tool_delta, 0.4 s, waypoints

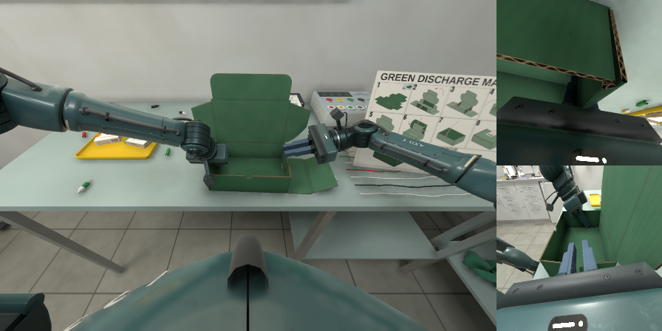R 118 336 390, -97 26 -3, -8 -17 98, 13. L -113 414 415, 2 87 49, -100 1 3, 9. Base. Head 0 46. Camera 438, 0 72 70, 100 0 0

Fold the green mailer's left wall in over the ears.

R486492425530473460487 L502501511500498500498 B500500500
